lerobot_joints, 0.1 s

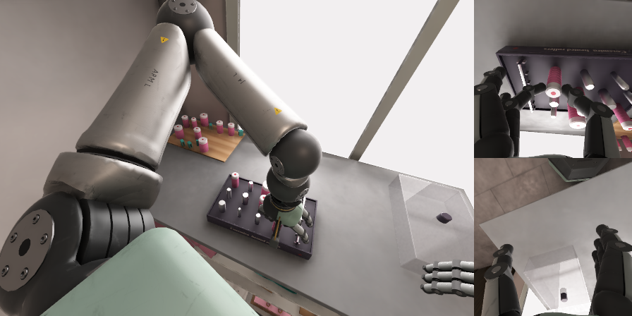R joints 129 48 -124 122 -74 20 69, 453 -253 149, 0 0 -100, 0 100 0, 126, tips 0 -75 145, 23 74 147, 0 74 147, -23 74 147. L joints 120 28 -116 140 -68 -2 123, 392 129 95, 21 3 -98, -26 96 -3, 23, tips 0 22 144, 23 -78 145, 0 -19 146, -23 -78 145. Torso joints 638. Base. Head 40 44. Camera 117 53 589, 55 47 -69, 65 -76 0
{"right_j1.pos": 129.3, "right_j2.pos": 47.7, "right_j3.pos": -124.1, "right_j4.pos": 121.8, "right_j5.pos": -73.7, "right_j6.pos": 19.7, "right_j7.pos": 69.2, "right_grip.pos": 100, "right_thumb_x.pos": 0.0, "right_thumb_y.pos": -75.3, "right_thumb_z.pos": 145.1, "right_index_x.pos": 23.0, "right_index_y.pos": 73.7, "right_index_z.pos": 146.7, "right_middle_x.pos": 0.0, "right_middle_y.pos": 73.7, "right_middle_z.pos": 146.7, "right_ring_x.pos": -23.0, "right_ring_y.pos": 73.7, "right_ring_z.pos": 146.7, "left_j1.pos": 120.0, "left_j2.pos": 28.1, "left_j3.pos": -116.2, "left_j4.pos": 139.8, "left_j5.pos": -68.2, "left_j6.pos": -2.4, "left_j7.pos": 122.8, "left_grip.pos": 19, "left_thumb_x.pos": 0.0, "left_thumb_y.pos": 22.4, "left_thumb_z.pos": 144.3, "left_index_x.pos": 23.0, "left_index_y.pos": -77.9, "left_index_z.pos": 144.6, "left_middle_x.pos": 0.0, "left_middle_y.pos": -18.8, "left_middle_z.pos": 146.3, "left_ring_x.pos": -23.0, "left_ring_y.pos": -78.2, "left_ring_z.pos": 144.8, "t1.pos": 638.0, "forward.pos": 0.0, "left.pos": 0.0, "turn_left.pos": 0.0, "pan.pos": 40.3, "tilt.pos": 43.6}

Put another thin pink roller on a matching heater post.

{"right_j1.pos": 129.3, "right_j2.pos": 47.7, "right_j3.pos": -124.1, "right_j4.pos": 121.8, "right_j5.pos": -73.7, "right_j6.pos": 19.7, "right_j7.pos": 69.2, "right_grip.pos": 100, "right_thumb_x.pos": 0.0, "right_thumb_y.pos": -75.3, "right_thumb_z.pos": 145.1, "right_index_x.pos": 23.0, "right_index_y.pos": 73.6, "right_index_z.pos": 146.8, "right_middle_x.pos": 0.0, "right_middle_y.pos": 73.6, "right_middle_z.pos": 146.8, "right_ring_x.pos": -23.0, "right_ring_y.pos": 73.6, "right_ring_z.pos": 146.8, "left_j1.pos": 119.9, "left_j2.pos": 28.2, "left_j3.pos": -116.3, "left_j4.pos": 139.8, "left_j5.pos": -68.2, "left_j6.pos": -2.5, "left_j7.pos": 122.6, "left_grip.pos": 25, "left_thumb_x.pos": 0.0, "left_thumb_y.pos": 25.8, "left_thumb_z.pos": 144.4, "left_index_x.pos": 23.0, "left_index_y.pos": -79.4, "left_index_z.pos": 143.8, "left_middle_x.pos": 0.0, "left_middle_y.pos": -23.4, "left_middle_z.pos": 146.4, "left_ring_x.pos": -23.0, "left_ring_y.pos": -79.8, "left_ring_z.pos": 144.1, "t1.pos": 638.0, "forward.pos": 0.0, "left.pos": 0.0, "turn_left.pos": 0.0, "pan.pos": 40.2, "tilt.pos": 43.6}
